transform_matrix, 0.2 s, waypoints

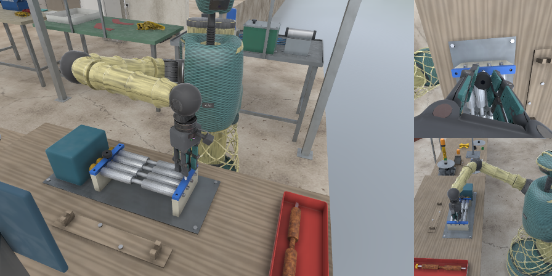R 763 -66 149, -1 0 -100, 78 -63 0, 29. Base. Camera 1387 -12 703, -81 1 -58, -1 100 4
matrix: 0.632 0.775 -0.006 0.763 0.775 -0.632 0.000 -0.066 -0.003 -0.004 -1.000 0.149; gripper: 0.029
base: 0.000 0.000 0.000

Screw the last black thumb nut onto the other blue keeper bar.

matrix: 0.633 0.774 -0.005 0.763 0.774 -0.633 0.001 -0.067 -0.003 -0.005 -1.000 0.149; gripper: 0.000
